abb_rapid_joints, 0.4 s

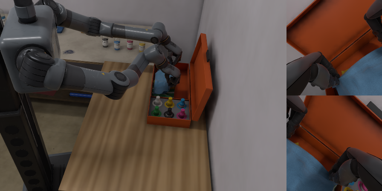R joints 64 8 -75 59 28 -74 90, 669 76 89, 1 0 -100, 96 -28 1, 0, tips 16 37 124, 23 45 123, 6 49 125, -14 43 57. L joints 41 37 -34 70 47 -53 7, 726 246 92, 1 0 -100, -95 32 -1, 0, tips 15 -38 125, 24 -49 124, 6 -48 125, -14 -43 56. Torso joints 709. Base. Camera 270 -999 1027, 17 72 -67, 98 -19 4
T_ROB_R: MoveAbsJ [64.4,7.9,-74.6,59.4,27.5,-73.6,90.1], vmax, fine, tool0;
T_ROB_R: g_MoveTo 0.0;
T_ROB_R: Set_thumb [16.0,37.1,124.0];
T_ROB_R: Set_index [23.3,45.4,123.2];
T_ROB_R: Set_middle [5.6,49.4,125.2];
T_ROB_R: Set_ring [-13.5,42.5,56.7];
T_ROB_L: MoveAbsJ [41.0,36.7,-34.3,69.8,47.4,-53.4,6.8], vmax, fine, tool0;
T_ROB_L: g_MoveTo 0.0;
T_ROB_L: Set_thumb [15.2,-37.5,124.5];
T_ROB_L: Set_index [23.6,-49.1,124.5];
T_ROB_L: Set_middle [5.6,-48.0,124.8];
T_ROB_L: Set_ring [-13.6,-42.8,56.1];
Set_torso [709.2];
Set_base [0.0,0.0,0.0];

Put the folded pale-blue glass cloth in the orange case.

T_ROB_R: MoveAbsJ [65.4,4.8,-74.8,50.3,29.2,-68.2,87.4], vmax, fine, tool0;
T_ROB_R: Set_thumb [19.4,58.9,115.4];
T_ROB_R: Set_index [22.5,37.6,120.0];
T_ROB_R: Set_middle [5.6,38.1,118.6];
T_ROB_R: Set_ring [-13.3,41.8,57.1];
T_ROB_L: MoveAbsJ [45.7,32.5,-36.1,59.7,48.6,-50.7,3.6], vmax, fine, tool0;
T_ROB_L: Set_thumb [19.1,-60.7,116.1];
T_ROB_L: Set_index [22.7,-38.2,119.8];
T_ROB_L: Set_middle [5.6,-38.0,118.8];
T_ROB_L: Set_ring [-13.5,-42.8,56.1];
